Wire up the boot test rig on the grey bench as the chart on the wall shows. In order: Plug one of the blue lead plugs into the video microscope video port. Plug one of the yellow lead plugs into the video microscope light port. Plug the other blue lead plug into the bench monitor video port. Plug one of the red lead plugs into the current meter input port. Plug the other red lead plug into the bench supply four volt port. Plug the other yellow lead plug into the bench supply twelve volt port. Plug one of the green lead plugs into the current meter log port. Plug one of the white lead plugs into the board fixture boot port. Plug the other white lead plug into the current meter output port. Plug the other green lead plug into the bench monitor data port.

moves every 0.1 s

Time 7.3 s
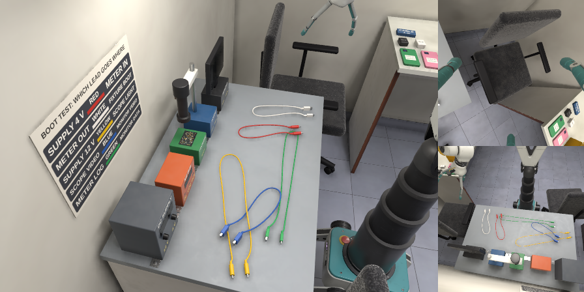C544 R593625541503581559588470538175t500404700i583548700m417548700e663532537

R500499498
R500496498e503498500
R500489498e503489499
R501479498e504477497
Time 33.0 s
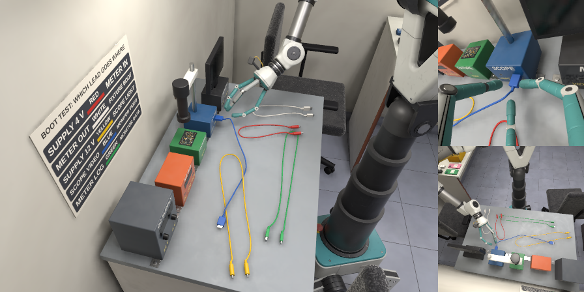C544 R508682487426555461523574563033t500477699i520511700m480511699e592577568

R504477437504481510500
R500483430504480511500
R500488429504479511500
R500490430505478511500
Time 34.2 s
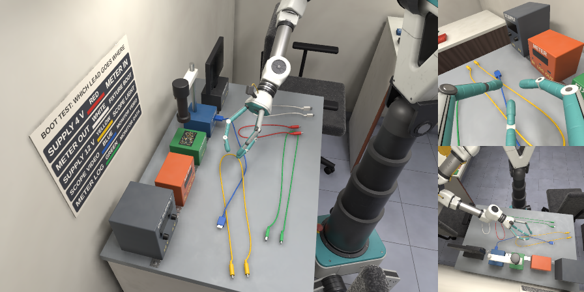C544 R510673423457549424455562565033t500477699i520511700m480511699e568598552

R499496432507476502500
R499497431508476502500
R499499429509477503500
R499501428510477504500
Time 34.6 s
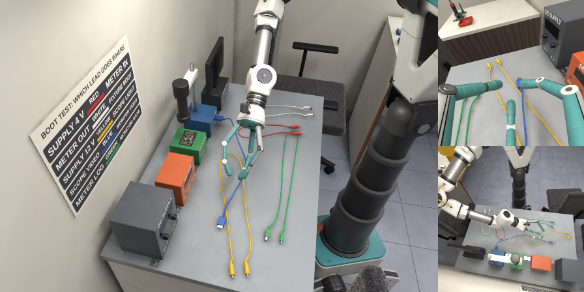C544 R510673400477554419438556555033t500477699i520511700m480511699e545593536

R500504426510478505500
R501507426510479505500
R503512426510481506500
R503516427510483506500
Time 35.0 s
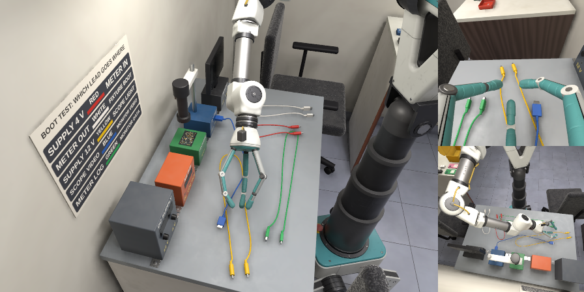C544 R511676377493562421423547543033t500477699i520511700m480511699e526586510

R504522429510484506500
R504526434509486506500
R504531452507489505500
R503532471505493504500
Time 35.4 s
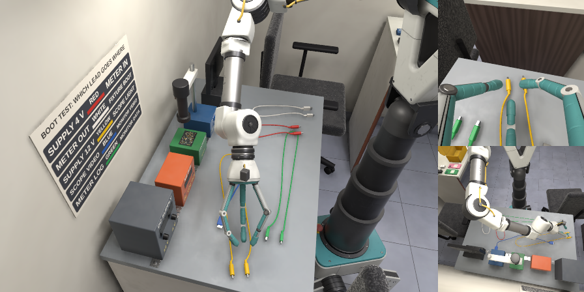C544 R513685356502569428414538534033t500477699i520511700m480511699e520587484

R502525488503496502500
hold
hold
hold
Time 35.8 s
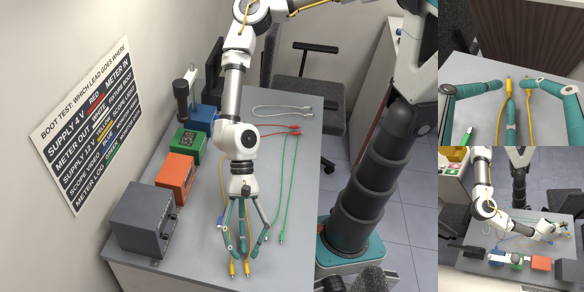C544 R513691354503571429412536532033t500477699i520511700m480511699e521592480

hold
Rt500503500i498499500m510494500
Rm521488492
Rt500502500i498499500m521488492
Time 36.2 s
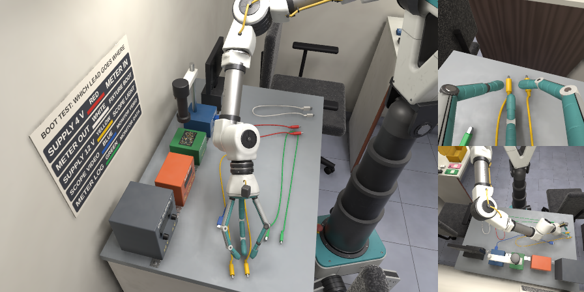C544 R513691354503571429412536532018t500480699i518510700m495503695e521592480

Rm521488490
Rm516490490
Rm512493491
Rm507496492
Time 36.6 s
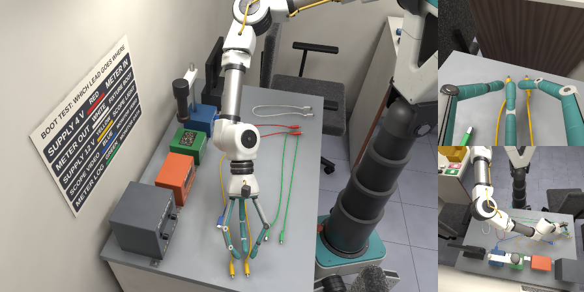C544 R513691354503571429412536532025t500480699i517510700m515491683e521592480

Rm504498494
hold
hold
R502510499500499499500
R502521499500498497500
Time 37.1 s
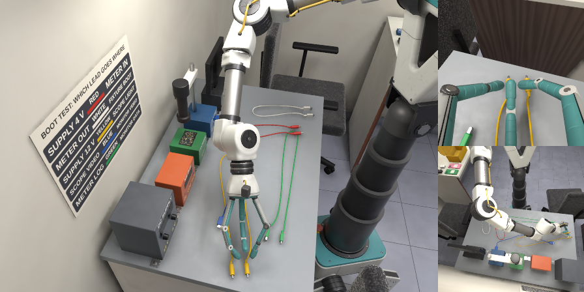C544 R513692354503571429412536532028t500480699i517510700m518490678e521592480

R503528499500498496500
R502526499
R502518500
hold
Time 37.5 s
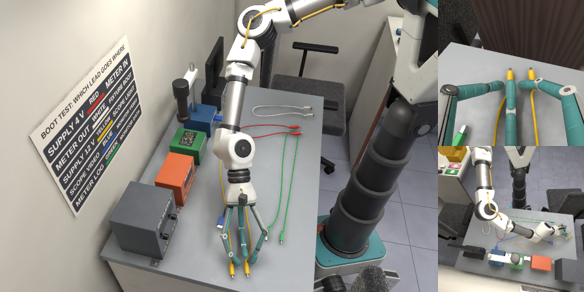C544 R514700354507570429413539530028t500480699i517510700m518490678e526603480

R501503499
hold
Ri498501500
Ri497502500
R501499499501500502500i496504500
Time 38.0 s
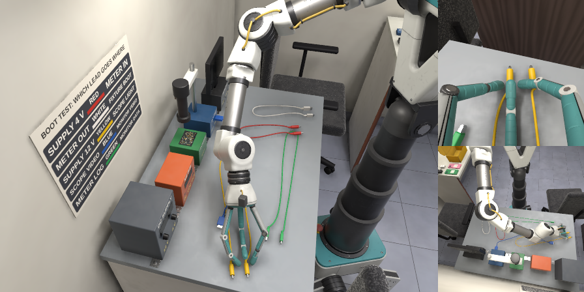C544 R514701354507570429413539530028t500480699i518509699m518490678e526604480

R502497499500500504500
R502496499500500505500i495505500
Ri496505501
Ri498503501
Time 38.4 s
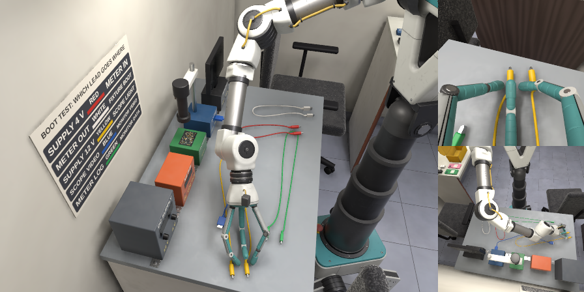C544 R514700353504570429411535530027t500480699i515513700m518490678e525602479

Ri501500500
Ri503497499
Ri505495499
Rt500506501i494492500
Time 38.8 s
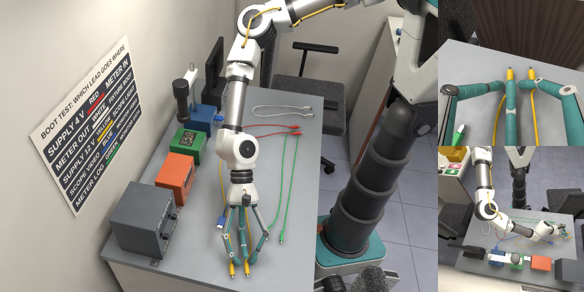C544 R514700354504571429411535530028t500480699i518509699m518490678e525601479

Rt500511498i486492495
Rt500512497i485494495
Rt500513496i486494494
Rt500511497i487493494
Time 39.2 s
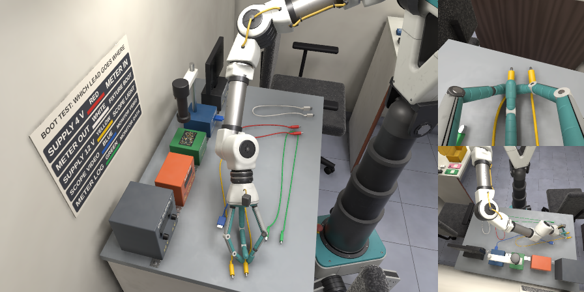C544 R514700353504570429411535530011t500492698i506505696m518490678e525601479

Rt500511497i487492494
Rt500510497i488491494
hold
Ri489490494
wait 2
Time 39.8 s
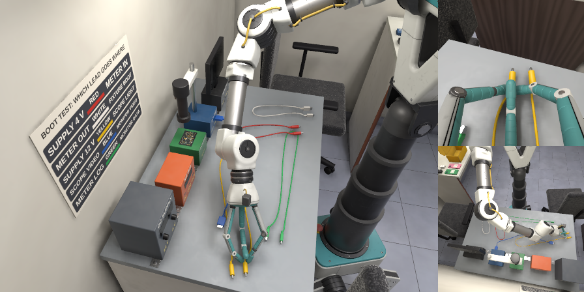C544 R514700353504570429411535530011t500493698i505506696m518490678e525601479

R501489500
R501477502499503500500
R501463510496508500500
R501458522493514499500
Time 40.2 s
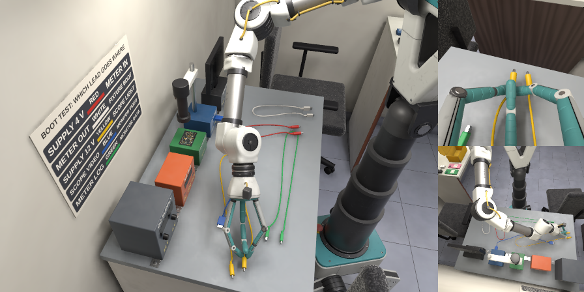C544 R513693355500569428413536533010t500494697i504507696m518490678e523596481

R501460534491519498500
R500465542490522498500e499472548
R501472545490523498500
R501476546491523498500
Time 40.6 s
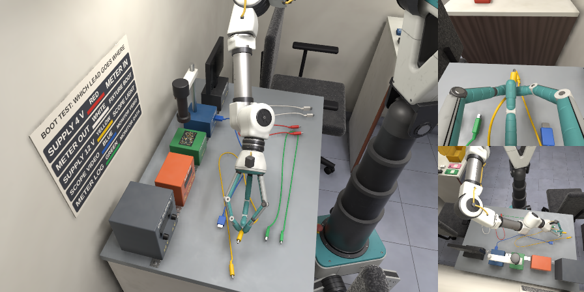C544 R512682368484561423423542549010t500494697i504507696m518490678e521585494

R501480546491524499500e513498549
R502483545491524499500e521513553
R504487546492524499500e529526557
R504489546492524499500e537535558
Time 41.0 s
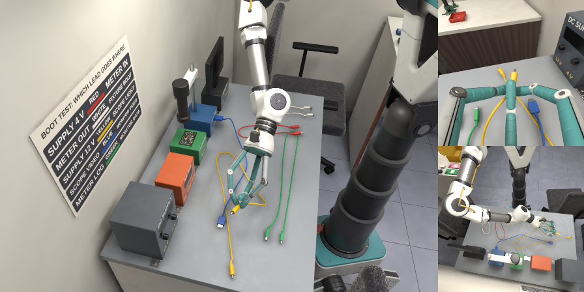C544 R511676383465554424439548563010t500494697i504507696m518490678e526586510

R505492547493524499500e540536554
R505494547494525499500e538531545
R506495547495525499500
R506496547496525498500
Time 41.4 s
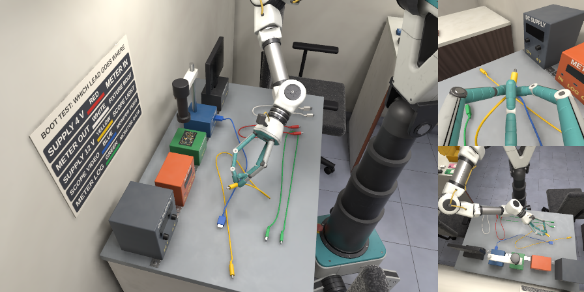C544 R511674399446551433458554573010t500494697i504507696m518490678e537596525

R506497547497525498500e534521530
R506499548498525498500e535522528
R507500550499526497500e532519525
R507501550500526497500
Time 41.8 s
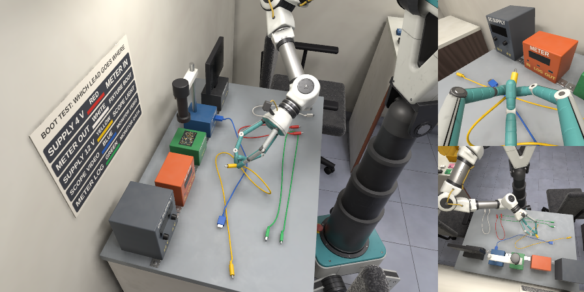C544 R511674415431551448482556580010t500494697i503507696m518490678e548602533

R507501550501525496500
R507502551502525496500
R506503551503525495500
R506505552504525494500
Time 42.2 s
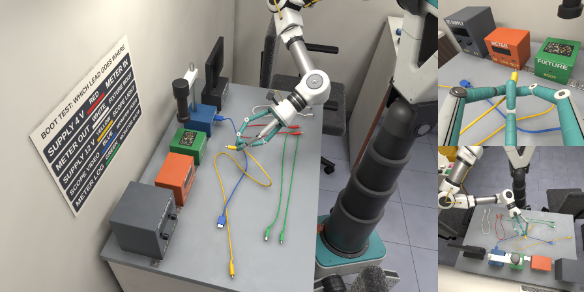C544 R513675433423556469507555583010t500494697i503507696m518490678e554605538

R506507552505524493500
R506509553506524493500e512500510
R505512555507524492500e510497510
R504517556508523492500e509497509
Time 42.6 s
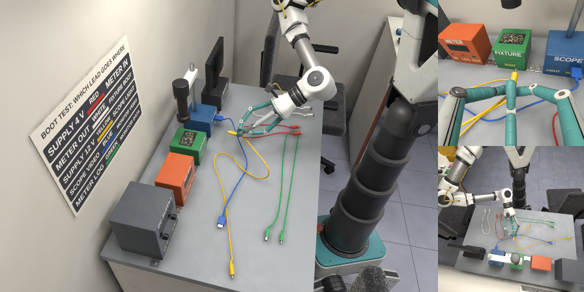C544 R514679452423564493533548581010t500494697i503507696m518490678e558606541

R497523553508522492500e506497507
R488529548509520492500
R478528535507516493500
R474524522506511495500
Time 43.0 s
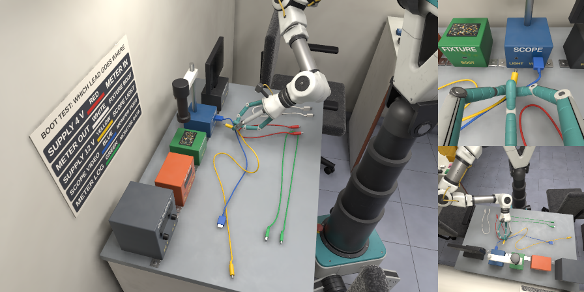C544 R510688469429569514553538576010t500494697i503507696m518490678e559606542

R479514510503506497500
hold
R496501500
hold
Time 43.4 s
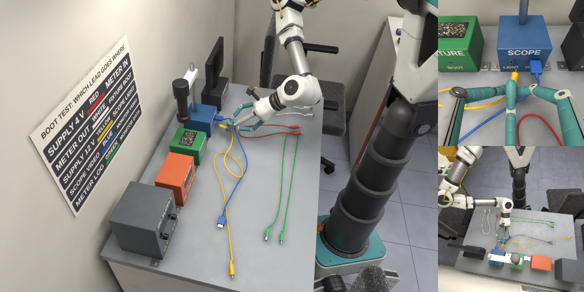C544 R506691471431570518557536574010t500494697i503507696m518490678e557606540

hold
hold
R499498500500496499500
R497498502500492497500
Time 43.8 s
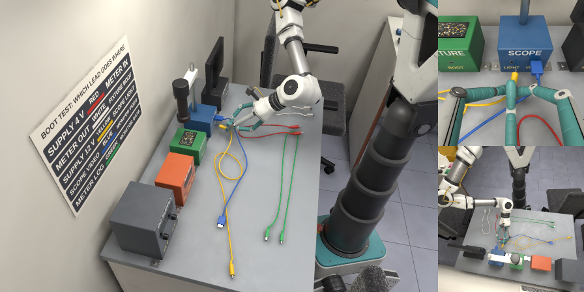C544 R505691471431571517555535575010t500494697i503507696m518490678e557606540

R495497503499489496500
R495497503499488495500
R494497503498488496500
R493497503499489496500
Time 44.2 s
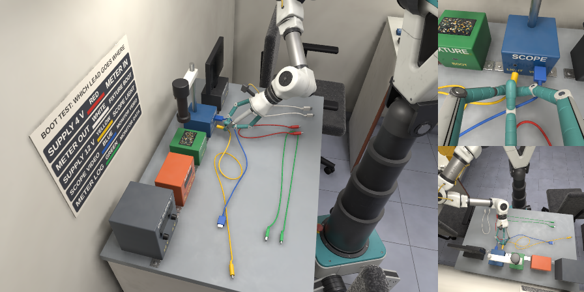C544 R504691471434574508547534582010t500494697i503507696m518490678e559600546

R495498502
hold
hold
hold
hold
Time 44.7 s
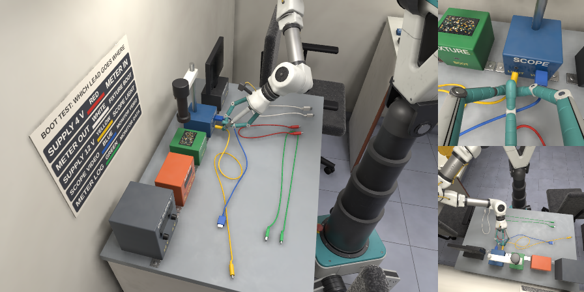C544 R502691471435576504544533584010t500494697i503507696m518490678e560597548

R500499499
R499498500
R497498500
R495498501
R495499501
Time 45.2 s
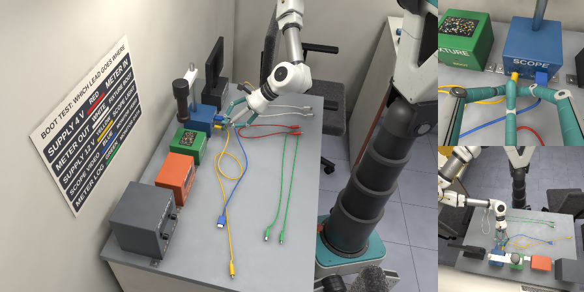C544 R502691472435576504544533584010t500494697i503507696m518490678e560596548

R494498501
R495498501
R495498501
hold
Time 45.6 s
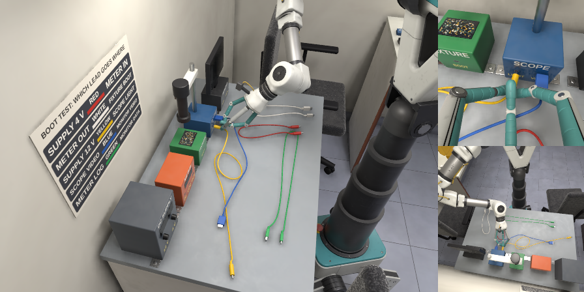C544 R501691472435576504544533584010t500495697i500508695m518490678e560596548

hold
hold
hold
hold
hold
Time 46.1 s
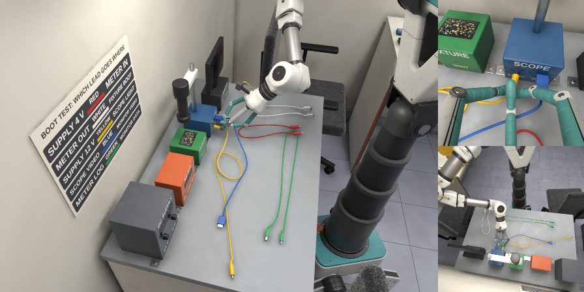C544 R501691472435576504543533584010t500495697i500508695m518490678e560596548

R495499503
R493499504
R492498505
R491498506
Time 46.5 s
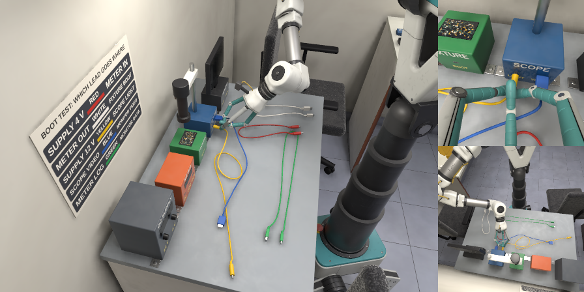C544 R500691472435576503543533584010t500495697i500508695m518490678e560596549

R491498507
R490498507
R490499507
R489499507
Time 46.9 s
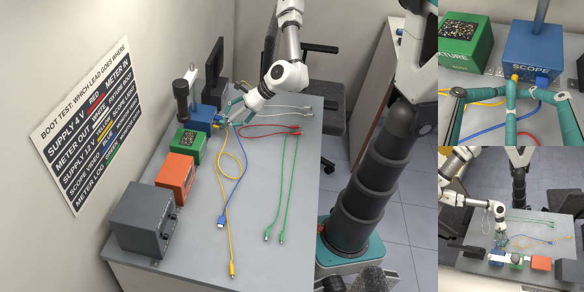C544 R500691472435576503543533584010t500496696i499509695m518490678e561595549

Rt500505498
hold
Rt500505499
hold
hold
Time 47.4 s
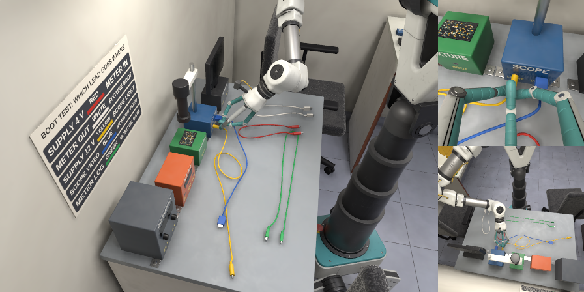C544 R499691472435576503543533584010t500495696i499509694m518490678e561595549

R490499507
hold
R489499507
R490499506
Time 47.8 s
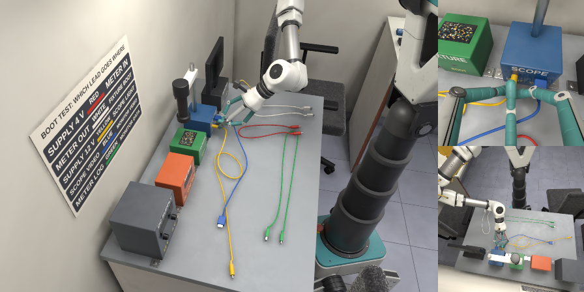C544 R499690473435576503543533584010t500495696i499509694m518490678e561595549

hold
hold
R491500507
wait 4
R495500503
R500500500
R503500498
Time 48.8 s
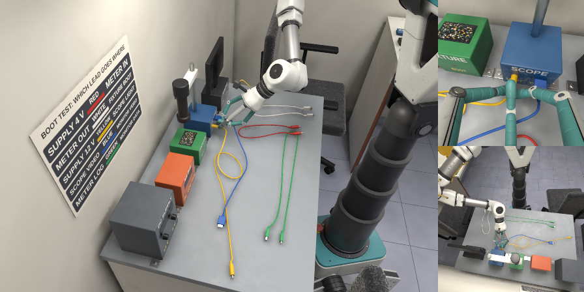C544 R499690473435576503543533584010t500495696i499508695m518490678e561595549

R505500497
R505500497
hold
R504499497500500500500i493489495
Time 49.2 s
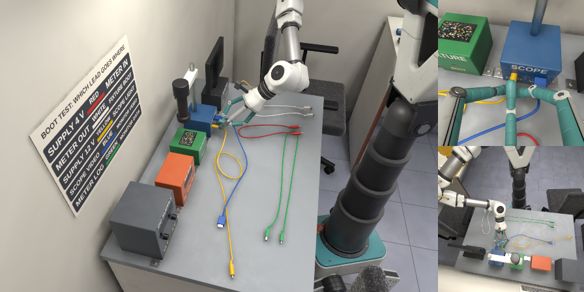C544 R499691473434575504544533584010t500494697i500507695m518490678e560596549

Rt500507498
hold
R502499498t500506498
hold
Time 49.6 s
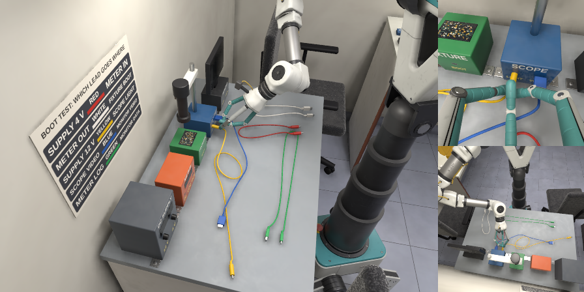C544 R500690472434575504544533584009t500494698i500506694m518490678e560596549

hold
Rt500495498i508505500
Ri507504499
Rt500495498
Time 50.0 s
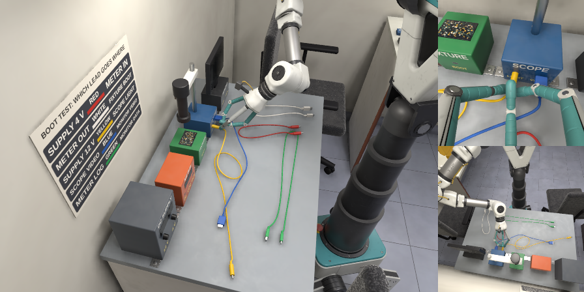C544 R500691472435576504544533584015t500490696i505509693m518490678e560596548

Rt500489502i513505503
Rt500489503i511503504
Rt500491503i508500503
Rt500497502i504499503
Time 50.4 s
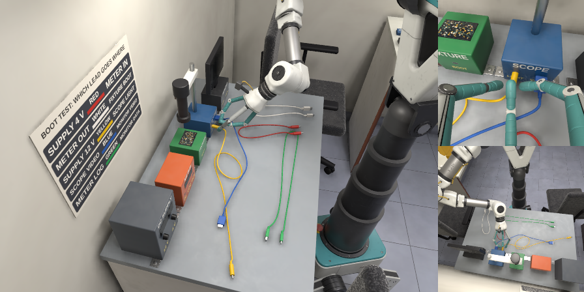C544 R500691472435576504544533584030t500478699i517511697m518490678e560596548

hold
Ri502500502
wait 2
R507488498499499502500t500499500m463522521
R513477496498497504500
R520469489495493508500
